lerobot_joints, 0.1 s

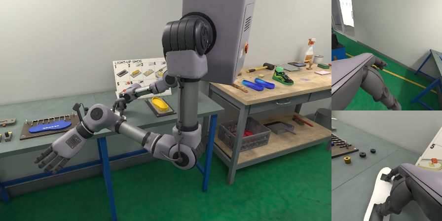R joints 33 -2 34 -6 -27 39, 654 -235 863, 14 33 -93, 89 -45 -3, 44, tips 15 6 124, 24 85 126, 5 44 75, -11 40 66, -27 38 59. L joints -10 4 112 -40 -67 118, 453 395 1065, 72 2 -69, 7 -100 4, 96, tips 15 12 123, 26 -105 124, 5 -106 125, -16 -106 122, -40 -102 103. Torso joints 639. Base. Camera -172 797 1571, 37 -80 -47, -90 -43 1
{"right_j1.pos": 33.0, "right_j2.pos": -2.0, "right_j3.pos": 33.7, "right_j4.pos": -5.5, "right_j5.pos": -26.6, "right_j6.pos": 38.9, "right_grip.pos": 45, "right_thumb_x.pos": 15.0, "right_thumb_y.pos": 5.9, "right_thumb_z.pos": 124.4, "right_index_x.pos": 24.0, "right_index_y.pos": 85.5, "right_index_z.pos": 125.7, "right_middle_x.pos": 5.0, "right_middle_y.pos": 43.5, "right_middle_z.pos": 74.5, "right_ring_x.pos": -11.3, "right_ring_y.pos": 39.9, "right_ring_z.pos": 65.7, "right_little_x.pos": -27.1, "right_little_y.pos": 37.9, "right_little_z.pos": 59.1, "left_j1.pos": -10.4, "left_j2.pos": 3.8, "left_j3.pos": 112.2, "left_j4.pos": -39.5, "left_j5.pos": -67.0, "left_j6.pos": 117.6, "left_grip.pos": 100, "left_thumb_x.pos": 15.0, "left_thumb_y.pos": 12.0, "left_thumb_z.pos": 123.1, "left_index_x.pos": 25.9, "left_index_y.pos": -105.4, "left_index_z.pos": 124.4, "left_middle_x.pos": 5.0, "left_middle_y.pos": -106.2, "left_middle_z.pos": 125.3, "left_ring_x.pos": -16.1, "left_ring_y.pos": -106.4, "left_ring_z.pos": 121.7, "left_little_x.pos": -39.7, "left_little_y.pos": -102.0, "left_little_z.pos": 103.2, "t1.pos": 639.0, "forward.pos": 0.0, "left.pos": 0.0, "turn_left.pos": 0.0}

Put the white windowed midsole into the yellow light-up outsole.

{"right_j1.pos": 32.7, "right_j2.pos": -2.0, "right_j3.pos": 34.5, "right_j4.pos": -5.5, "right_j5.pos": -27.1, "right_j6.pos": 38.9, "right_grip.pos": 30, "right_thumb_x.pos": 16.0, "right_thumb_y.pos": 10.9, "right_thumb_z.pos": 124.4, "right_index_x.pos": 24.0, "right_index_y.pos": 81.5, "right_index_z.pos": 125.7, "right_middle_x.pos": 5.0, "right_middle_y.pos": 43.5, "right_middle_z.pos": 71.5, "right_ring_x.pos": -11.3, "right_ring_y.pos": 39.9, "right_ring_z.pos": 63.2, "right_little_x.pos": -27.1, "right_little_y.pos": 37.9, "right_little_z.pos": 57.1, "left_j1.pos": -10.4, "left_j2.pos": 3.8, "left_j3.pos": 112.2, "left_j4.pos": -39.5, "left_j5.pos": -67.0, "left_j6.pos": 117.6, "left_grip.pos": 100, "left_thumb_x.pos": 15.0, "left_thumb_y.pos": 11.9, "left_thumb_z.pos": 123.1, "left_index_x.pos": 25.9, "left_index_y.pos": -105.4, "left_index_z.pos": 124.4, "left_middle_x.pos": 5.0, "left_middle_y.pos": -106.2, "left_middle_z.pos": 125.3, "left_ring_x.pos": -16.1, "left_ring_y.pos": -106.4, "left_ring_z.pos": 121.7, "left_little_x.pos": -39.7, "left_little_y.pos": -102.0, "left_little_z.pos": 103.2, "t1.pos": 639.0, "forward.pos": 0.0, "left.pos": 0.0, "turn_left.pos": 0.0}
